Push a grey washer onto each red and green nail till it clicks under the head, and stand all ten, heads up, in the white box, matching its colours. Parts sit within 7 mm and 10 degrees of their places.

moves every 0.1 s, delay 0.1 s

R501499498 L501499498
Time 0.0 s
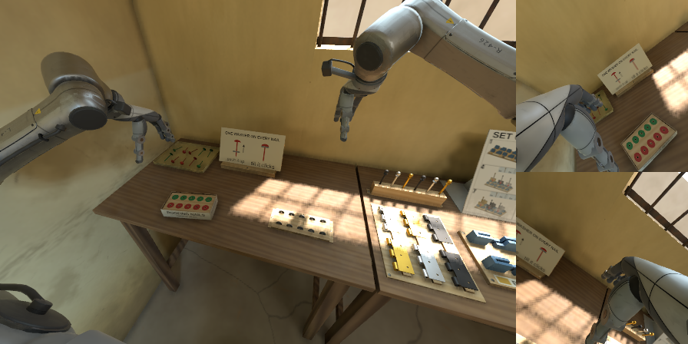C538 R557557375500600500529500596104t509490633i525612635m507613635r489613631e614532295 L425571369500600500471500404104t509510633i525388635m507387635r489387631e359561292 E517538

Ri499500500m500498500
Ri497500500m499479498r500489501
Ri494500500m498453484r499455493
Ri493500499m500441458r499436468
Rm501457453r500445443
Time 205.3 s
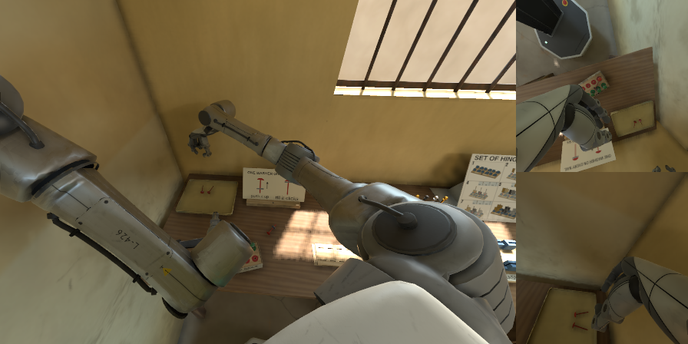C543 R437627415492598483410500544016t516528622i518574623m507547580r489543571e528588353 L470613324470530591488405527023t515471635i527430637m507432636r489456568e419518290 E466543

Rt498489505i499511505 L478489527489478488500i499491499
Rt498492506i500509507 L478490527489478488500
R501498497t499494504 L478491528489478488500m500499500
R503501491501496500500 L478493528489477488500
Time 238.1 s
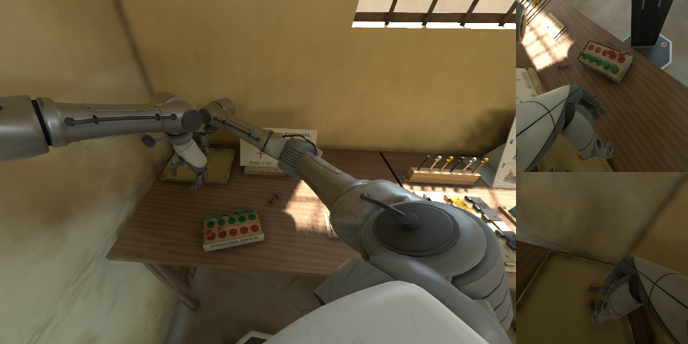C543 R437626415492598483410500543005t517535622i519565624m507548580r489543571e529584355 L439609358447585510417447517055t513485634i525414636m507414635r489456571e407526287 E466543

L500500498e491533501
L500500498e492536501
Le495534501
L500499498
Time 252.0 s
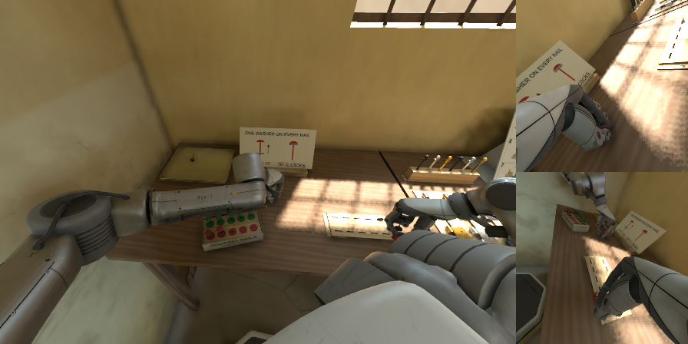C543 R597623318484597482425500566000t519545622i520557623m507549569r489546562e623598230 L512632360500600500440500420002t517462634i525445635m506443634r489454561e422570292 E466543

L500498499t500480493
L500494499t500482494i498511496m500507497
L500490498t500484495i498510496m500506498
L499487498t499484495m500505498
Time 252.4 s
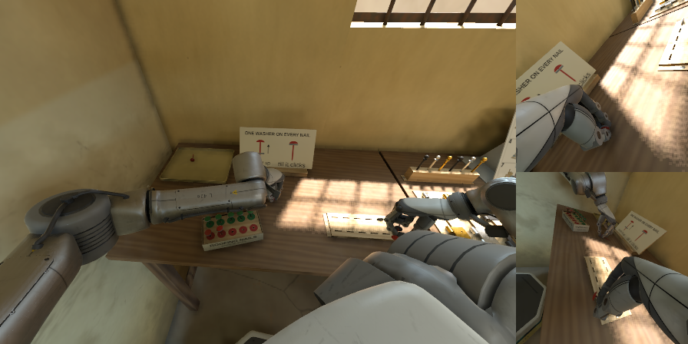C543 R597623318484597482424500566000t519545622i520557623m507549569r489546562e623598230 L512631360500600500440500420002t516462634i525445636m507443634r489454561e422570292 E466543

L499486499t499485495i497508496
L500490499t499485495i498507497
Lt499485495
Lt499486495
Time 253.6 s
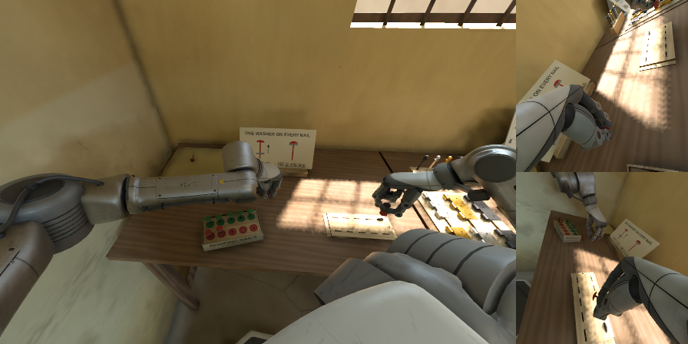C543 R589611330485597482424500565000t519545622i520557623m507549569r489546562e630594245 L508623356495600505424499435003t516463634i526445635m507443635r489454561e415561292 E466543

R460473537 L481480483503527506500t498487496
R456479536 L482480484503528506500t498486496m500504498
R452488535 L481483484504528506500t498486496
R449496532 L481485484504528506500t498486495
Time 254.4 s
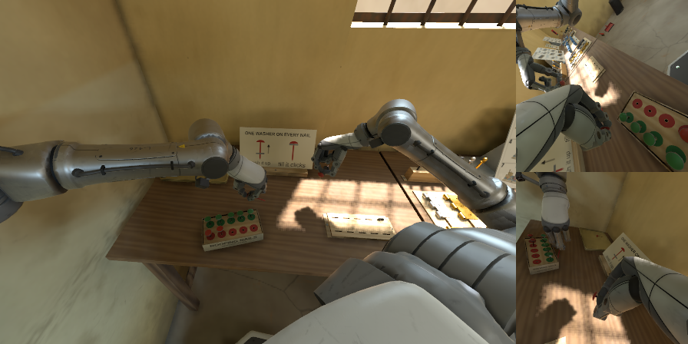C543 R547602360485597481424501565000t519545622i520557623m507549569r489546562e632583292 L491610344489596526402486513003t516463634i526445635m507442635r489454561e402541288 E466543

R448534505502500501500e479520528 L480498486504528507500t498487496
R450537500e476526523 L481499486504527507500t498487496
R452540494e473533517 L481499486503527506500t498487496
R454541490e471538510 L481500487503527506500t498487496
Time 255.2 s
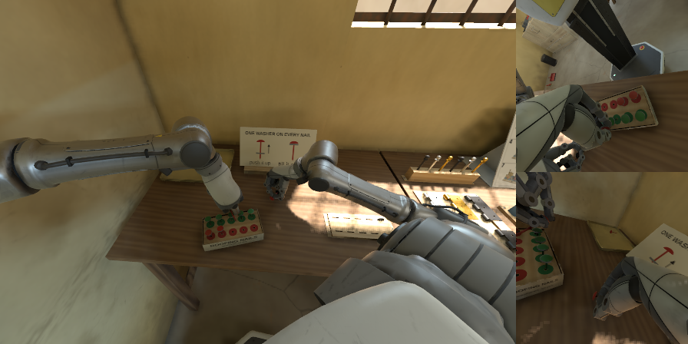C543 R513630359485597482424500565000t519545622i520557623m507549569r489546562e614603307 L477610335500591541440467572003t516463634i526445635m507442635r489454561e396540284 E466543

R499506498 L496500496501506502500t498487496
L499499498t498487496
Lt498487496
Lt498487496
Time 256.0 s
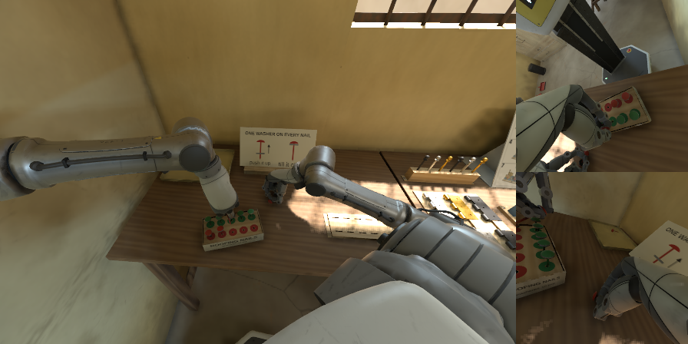C543 R512634358485597483424500565000t519545622i520557623m507549569r489546562e612606306 L475610333501590544451462578003t516463634i526445635m507442635r489454561e395539284 E466543

R500499498t500499500i500502500 L505494490519502511500t497487496
R500493499t500498500 L506494489521502512500t497487496i497508497
R498487500t499496500i499504500 L507496488521502512500t497487496
R490484506501498500500t499493500i499507500m500499503r500499503 L507499487520503512500t497487496
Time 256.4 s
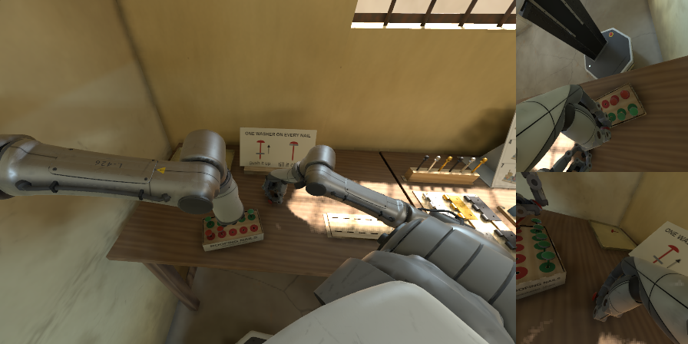C543 R512633359485597483424500565000t518543622i520558623m507549569r489546562e612605306 L477607331488572568462433564003t516463634i526445635m507442635r489454561e397531284 E466543

R479485513501495501500t499493500m500500502r500499505 L507502487520503512500t497487496
R464487523502492501500m500498505r500499506 L507506488521503512500t497486496
R454488530503490501500m499499508r500499506e459502545 L507509488521503512500t497486496
R449489534503490502500e452503545 L506510488520502511500t497486496
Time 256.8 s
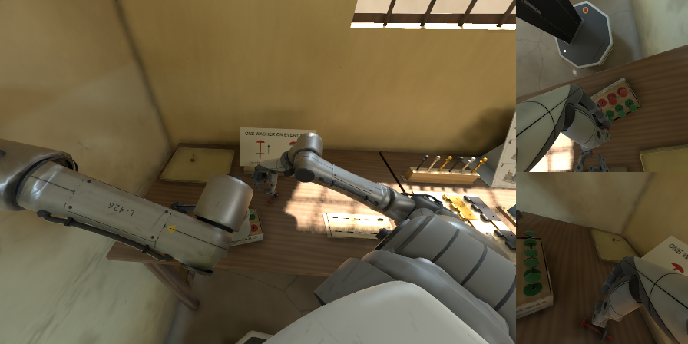C543 R503628364485597483420498560004t517536622i519565623m507548572r489544567e606604318 L479607327481549585477414545003t516463634i525445636m507442635r489454561e405530288 E466543

R448489534503489502500r500499503e451500541 L506510489517502509500t497487496
R449490533504489502500m500501502 L504508492511502506500t497487495
R449492533504489503500 L501506495505501503500t497487495
R448495533504489503500 L500505497t497487496
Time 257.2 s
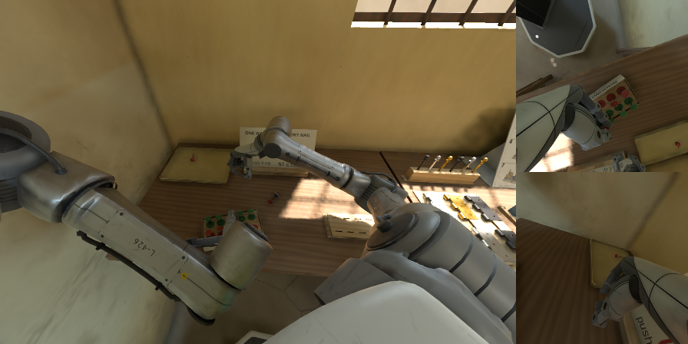C543 R479623381486598485411494545005t517535622i519566623m507547579r489543571e585602335 L481610323479524595490403523003t516463634i525445636m507442635r489454561e416535293 E466543

R448497533504489503500m500500501 L500503499t497487496m500504499
R448498533505489502500 L500503499t497487496
R449500533505489502500 L500503499t497487496
R448502533504489503500 L500504498t496487496m499504498
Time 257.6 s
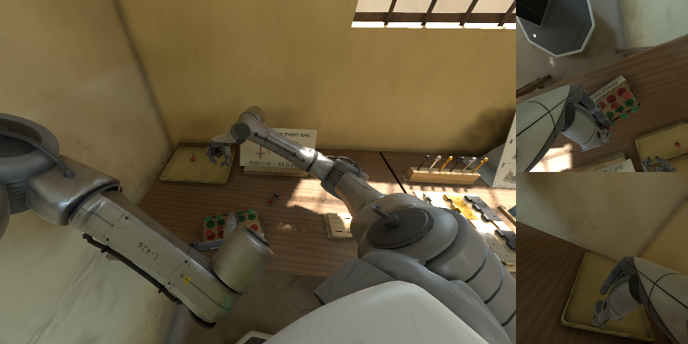C543 R458622395486598487405490528005t517535622i519566623m507547580r489543571e562598347 L482612323479524595491403522003t516463634i525445636m507442635r489454561e418537293 E466543

R448504533504490503500 L499505498t496487496
R449507532504490502500 L499504499t496487496
R451508530504490502500 L500502499t496486496
R462508522504492502500 Lt496486496
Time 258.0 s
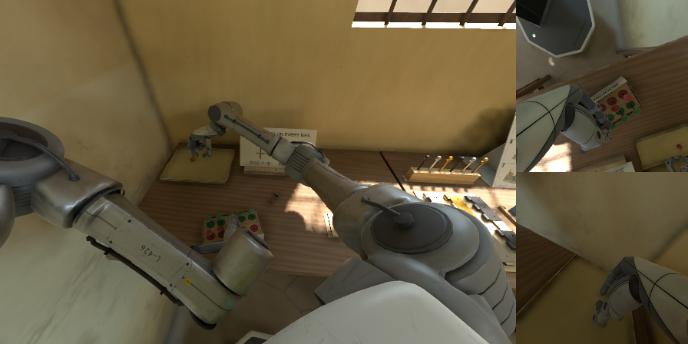C543 R436625410485598488402486512005t517535622i519566623m507547580r489543571e535589354 L482614323479524595491403523003t516463634i525445636m507443635r489454561e418538294 E466543

R475506513504495501500 Lt496486495
R489503505 Lt496486495
R497500500 Lt496487495
Lt496487496
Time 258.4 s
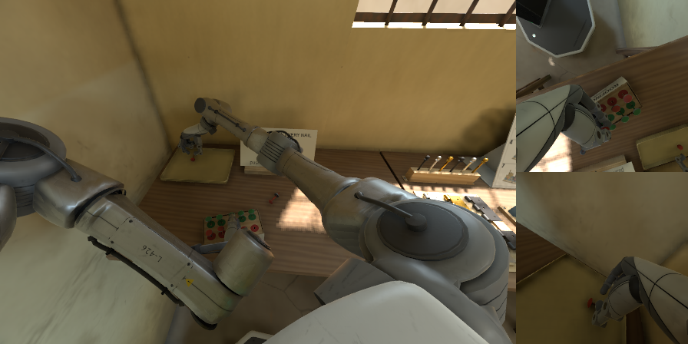C543 R427627416484598490401485505005t517535622i519566623m507547580r489543571e515579354 L482614323479524595491403523003t516463634i525445636m507443635r489454561e419539294 E466543

Lt496487496
Lt496487496
Lt496486496
Lt495486496
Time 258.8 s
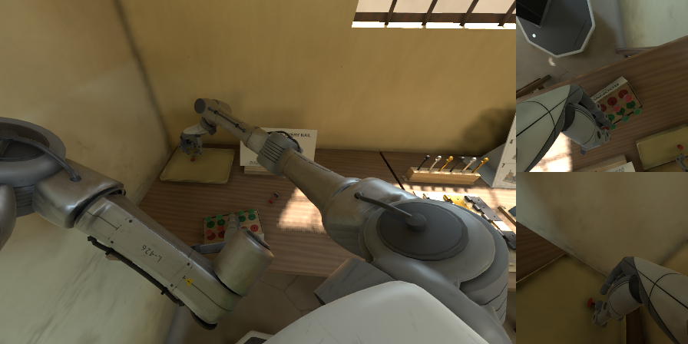C543 R427627416484598490401485506005t517535622i519566623m507547580r489543571e515580354 L482614323479524595491403523003t516463634i525445636m507443635r489454561e419538294 E466543

R500499497 Lt495487496
Lt495487495
Lt495487495
R501498497 Lt495487495
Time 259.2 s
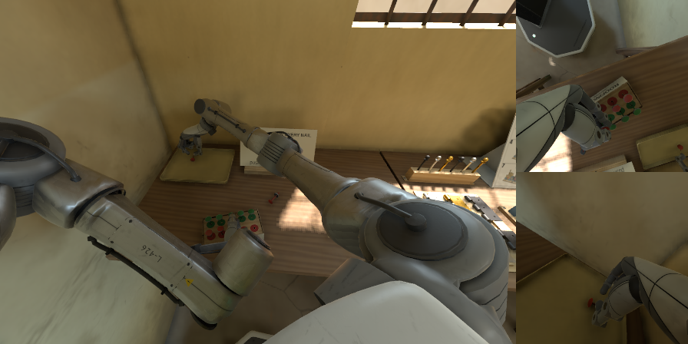C543 R427627416484598491401485506005t517535622i519566623m507547580r489543571e515580354 L482614323479524595491403523003t516463634i525445636m507443635r489454561e419539294 E466543

Lt495487496
R501500498 Lt495487496
R500504498 L500501498t495487496
R500508498 L499502498t495486496
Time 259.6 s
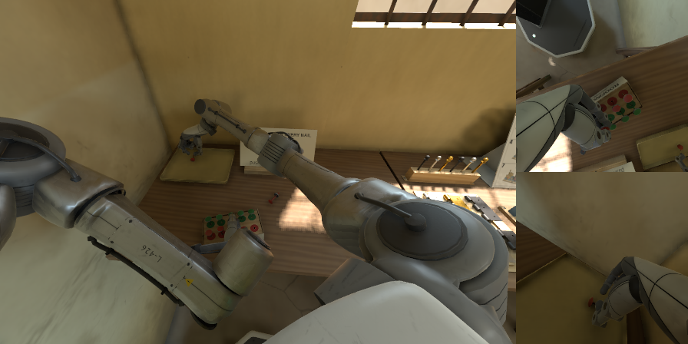C543 R427628416484598491401485506005t517535622i519566623m507547580r489543571e515580354 L482614323479524595491403523003t516463634i525446635m507443635r489454561e419539294 E466543

R500511498500499500500 L499503498t495486496i498507497
R501511498 Lt495487496
R501507497 Lt495487495
R501503497 Lt495487495
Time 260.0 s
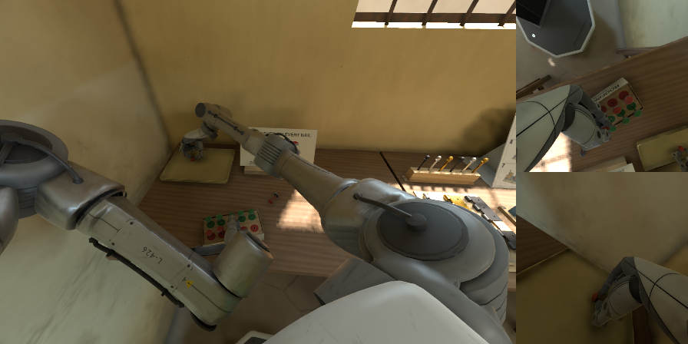C543 R427633416484598490401485505005t517535622i519566623m507547580r489543571e513580353 L482616323479524595491403523003t516463634i525445635m507443635r489454561e419539294 E466543

Lt495487495
Lt495487496
Lt495487496
Lt495487496
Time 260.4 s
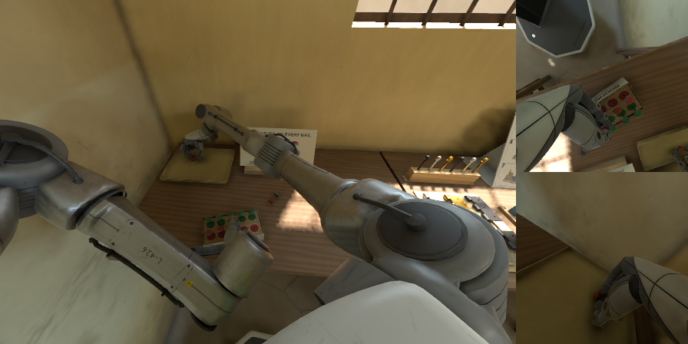C543 R427634416484598490401485505005t517535622i519566623m507547580r489543571e513581352 L482616323479524595491403523003t516463634i525445635m507443635r489454561e419539294 E466543

Lt495487496
Lt495487496
Lt495487496
Lt495487496
Lt495487496
Lt495487496
Lt495487496
Rt500501500 Lt496490497i499506498m500503499
Rt501505500i500496500 L500499499499500500500t499497499i500502499m500501499
L499498499497500500500t500501500i500499500m500499500
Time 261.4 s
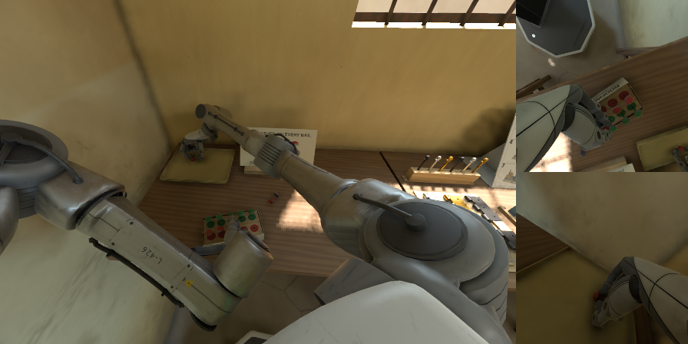C543 R427634416484598490401485505005t517535622i519566623m507547580r489543571e513581352 L482616323479524595491403523003t516463634i525445635m507443635r489454561e419539294 E466543

Rt501505500 L498497499493501500500
Rt501505500i501496500 L498496499490501499500t500501500i499499500m500499500
Ri501496500 L497496500489501500500i499499500m500499500
Rt501505500i501496500 L498496501488501500500t500503500i500497500m500497500
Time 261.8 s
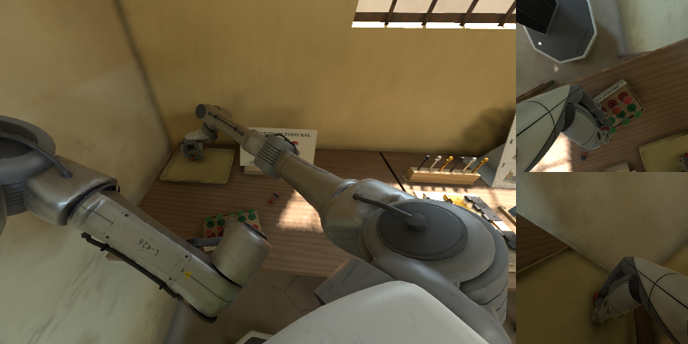C543 R427634416484598490401485505000t518541622i519562624m507547580r489543571e512581352 L481615323480533592491406532006t516465634i526444636m507441635r489454561e416536293 E466543

Ri500495500 L498498501486500499500t499506500i500490500m500492500r500501503
Rt500501499i500499499 L498500502485500497500t499505500i500489499m500492500r500502506
Rt500503498i500496497m500500498r500500498 L499501502486500497500t500502500i500492500r500503507
Rt500504498m500500496r500500497 L499501500489500497500t500499500r500502507
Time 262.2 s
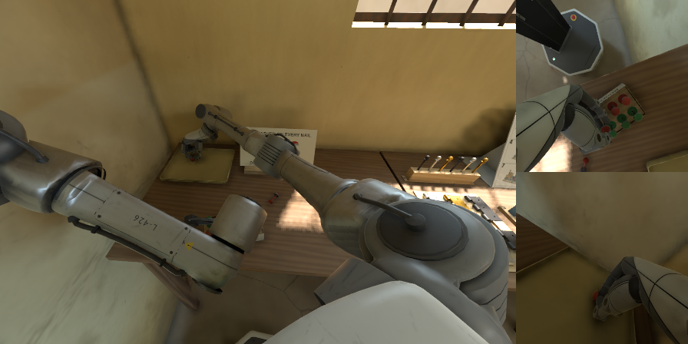C543 R427633416484598490401484505000t519544623i519559624m507547580r489543571e512581353 L481616324482551584489414550018t515470634i525436635m507435635r489455563e413532291 E466543

R501497497r500500497 L501501495493500499500t500497500
Rt500504499m500500497r500500497 L501501491r500500503
R501497497t500504499i500497499m500500497r500500497 L502498487500500500500t500498500
Rt500503499m500500497r500500497 L502494486
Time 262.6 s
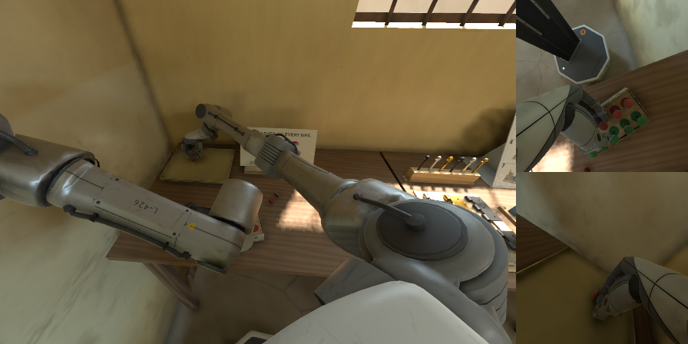C543 R428633416484598490401485505000t519545622i520558622m507547577r489543568e513581353 L481617323483560578488420559020t515468634i525432636m507432635r489457570e412530291 E466543

R500497498t500503499m500500497r500500497 L502486487t500499500r500500501
R500497498t500503499m500500497r500501497 L502480488
R500495497 L502480491
R500492497m500500497 L501483494
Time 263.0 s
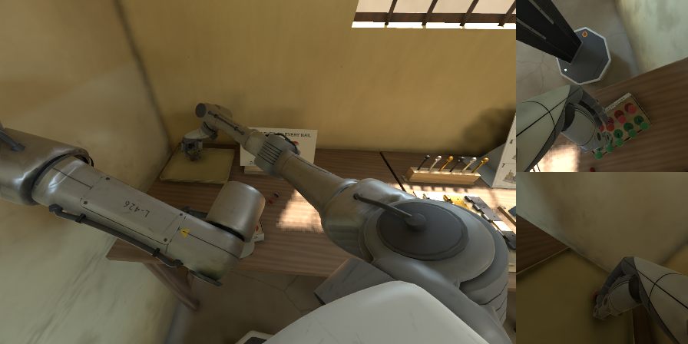C543 R427633416484598490401485505000t519545622i520558623m507547573r489543565e513581353 L482613318483560578487420559018t516467634i525432636m507432635r489457571e412527290 E466543

R501488498t500504498m500501498r500501499 L500490497
R501486498
R500487498 L500499499
R500490498
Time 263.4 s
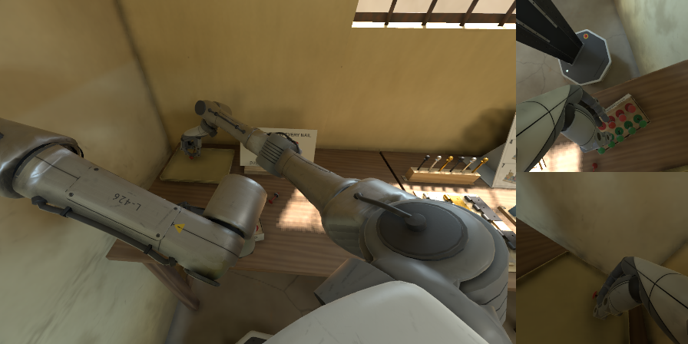C543 R427629416484598490401485505000t519545622i520557623m507548570r489545562e514580353 L482607316483560578487420559018t516467634i525432636m507432635r489457571e412523289 E466543

R500493497
hold
hold
hold
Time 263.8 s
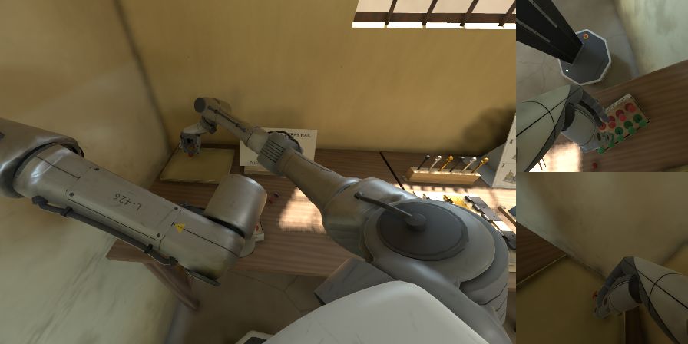C543 R427626415484598490401485505000t519545622i520557623m507548570r489545562e515580354 L482607316483560578487420559018t516467634i525432636m507432635r489457571e412523289 E466543

hold
R509496493 Lt500502500i500498500m500498500
R519493486499500500500 Lt499505500i500495500m500495500
R534491477498500500500t499504498r500501499 Lt499508500i500492500m500492500
R545488470497500499500t499504498 L501499499500499500500t498510500i500490500m500490500
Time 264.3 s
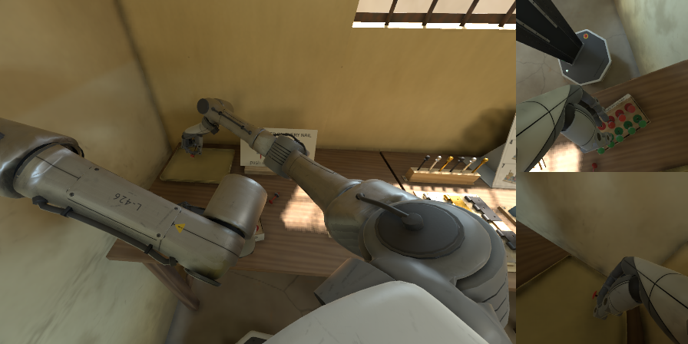C543 R431625413484598490401485505000t519545622i520557623m507548570r489545562e522583354 L482608316483560578487420559021t515468634i525431636m507430635r489457571e412523289 E466543

R551488466497500499500t499504498 L502499501501496499500t498511500i500489500m500489500
R552488465497500499500t499504498 L505499504503491498500t498511500i500488500m500488500
R553490465496499499500t499504498 L509500509505484496500t499509500
R553491466495499498500t499504498i500497499 L513500513506478493500
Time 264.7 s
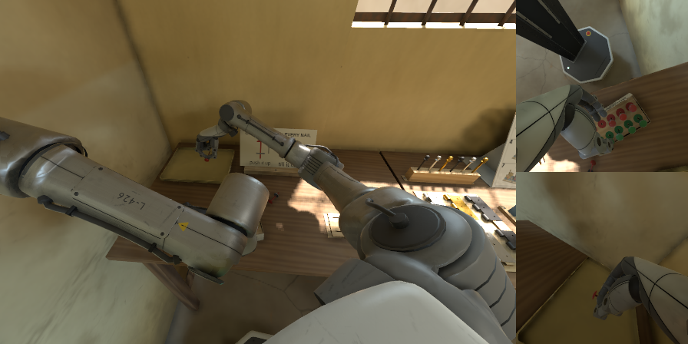C543 R448621402485598488401486506000t519545622i520557623m507548570r489546561e548593352 L483607317480560578484420557043t514479634i525419636m507419635r489457571e413524290 E466543

R553492467t499504498 L514500516507475492500
R554493467496499498500t499504498e555498485 L514499517507475491500
R554494467496499498500t499504498e555494483 L514499517506475490500
R554495468495499498500t499504498e553494479 L514499517506474488500
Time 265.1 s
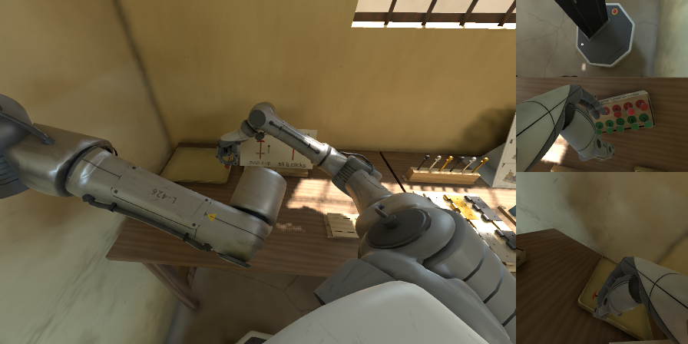C543 R471618388487598484401488506000t519545622i520557623m507548570r489546561e573595346 L487608323461556573460418541057t513486634i525413636m507413635r489457571e419529293 E466543

R554497468t499504498 L514499517505475488500
R554498468496500499500t499504498 L514499517504475487500
R555498469496500498500t499504498 L513500517504476487500
R555499469496499498500t499504498 L513502517503476486500
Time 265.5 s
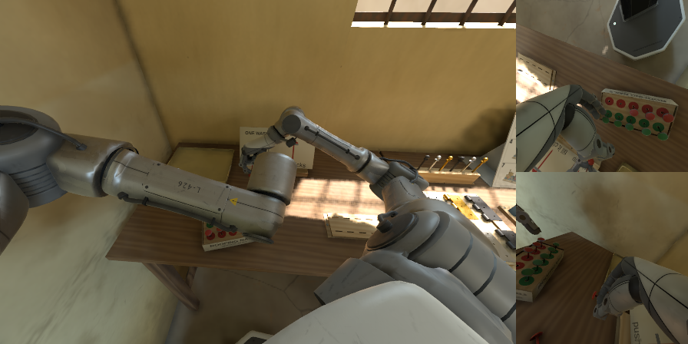C543 R496616373489597480401490506000t519545622i520557623m507548570r489546561e596592335 L493608331444560557433426512057t513486634i525413636m507413635r489457571e423536295 E466543

R554500469496499498500t499504498 L512504518503477485500
R555502470496499498500t499504498 L512505518502477484500
R555502470496500498500t499504498e536490459 L511506518502478483500
R555503470496500498500t499504498i500498500 L511508518501478483500
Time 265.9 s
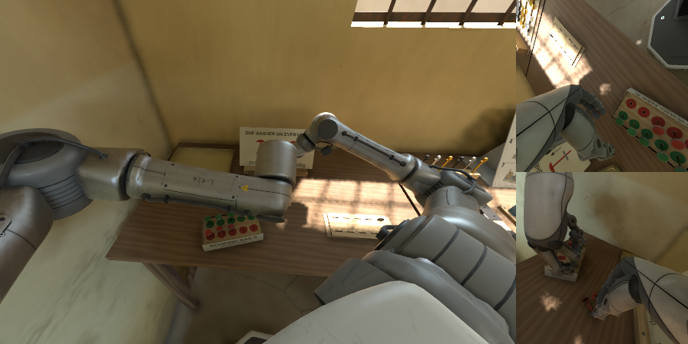C543 R519617361491597476401492506000t519545622i520557623m507548570r489546561e616585320 L498610339441571538420442483057t513486634i525413636m507413635r489457571e425544296 E466543

R556504470496499498500t499505498 L511510518500478482500
R556504471496499498500t499505498 L510512518500479481500
R556504471496499498500t499505498 L509513518500480481500e497527496
R556504471496499498500t499505498 L509514517499480480500e497517497
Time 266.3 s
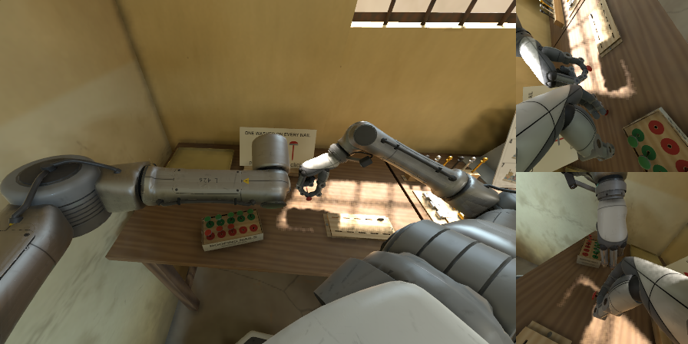C543 R543619349492596471400494507000t519545622i520557623m507548570r489546561e629583299 L503615346451585519418463456057t513486634i525413636m507413635r489457571e425556295 E466543

R557505471496500498500t499505498 L509515517499481479500e496519496
R557506472496500498500t499504498 L509515517499482479500e497520496
R556506472496499498500t499504498 L509513516498483478500e496517496
R556506473497499498500t499504497 L508509515497485479500
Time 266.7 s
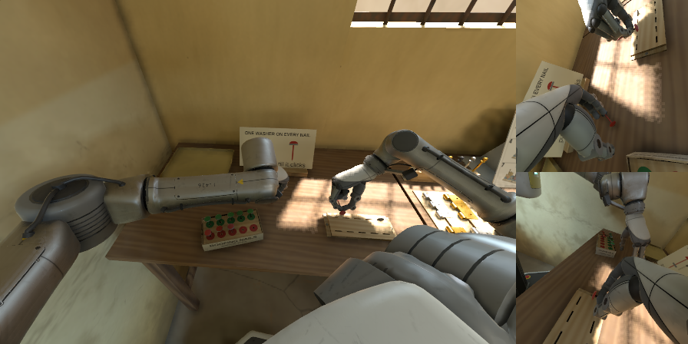C543 R564620338494594468400496507000t519546622i519557623m507548570r489546561e636581278 L508621353472596507425482436057t513486634i525413636m507413635r489457571e423564294 E466543

R556507473497499498500t499504497 L505506512498488483500
R554507474497499498500t499505497 L503504507499492489500
R542508479497500498500t499505498
R528510486t499505498 L501500500501499498500
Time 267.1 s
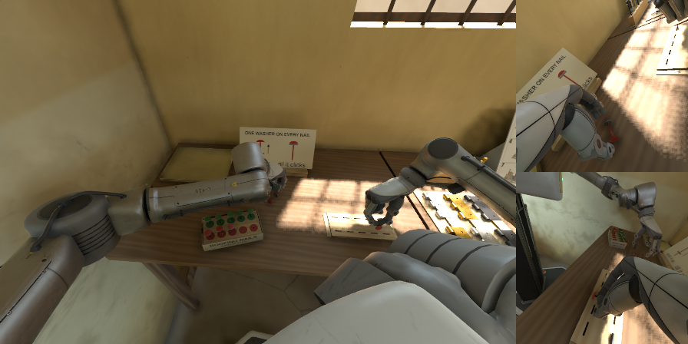C543 R590624326496593464400498506000t519545622i520557623m507548570r489546561e638579262 L512625359498600499438498421057t513486634i525413636m507413635r489457571e422572292 E466543

R515510493t499505498 L500499499
R505508497t499505497
R500504499t499505497
Rt499505497
